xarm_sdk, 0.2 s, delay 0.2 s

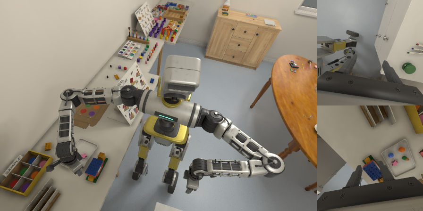R 415 -355 951, 0 0 -100, -37 -93 0, 48. L 279 210 947, 0 0 -100, 100 7 0, 74. Base. Camera 668 72 1892, -66 -14 -74, -31 95 10
right.set_servo_cartesian([415.4, -355.0, 951.0, -179.7, -0.1, -21.6])
right.set_gripper_position(373)
left.set_servo_cartesian([279.1, 210.4, 946.8, -179.8, 0.0, 93.9])
left.set_gripper_position(575)
base.move(0.0, 0.0, 0.0)

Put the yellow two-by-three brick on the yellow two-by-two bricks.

right.set_servo_cartesian([379.1, -468.0, 945.2, -179.9, -0.4, -2.1])
left.set_servo_cartesian([279.0, 210.3, 946.9, -179.7, -0.1, 93.9])
